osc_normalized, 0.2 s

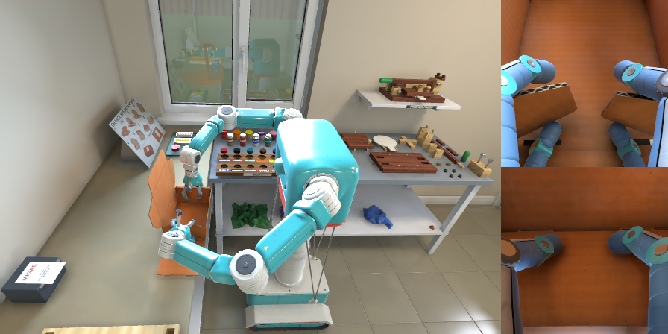R 513 -56 34, 0 0 -100, 68 -73 0, 36, tips 0 -32 123, 33 0 123, 0 17 124, -18 0 124. L 524 158 35, -3 -82 -58, -71 -39 59, 63, tips 0 38 123, 38 0 123, 0 -38 123, -39 0 123. Base. Camera 331 896 877, -7 -81 -58, -100 4 5

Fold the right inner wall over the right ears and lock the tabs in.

[-0.001, -0.012, 0.005, 0.000, 0.000, 0.000, 0.53, 0.000, 0.000, 0.000, 0.000, 0.000, 0.000, 0.000, -0.019, -0.005, 0.019, 0.000, -0.005, 0.005, -0.001, 0.004, 0.000, 0.000, 0.000, -0.49, 0.000, 0.000, 0.000, 0.000, 0.000, 0.000, 0.000, 0.000, 0.000, 0.011, 0.000, 0.000, 0.000, 0.000, 0.000]
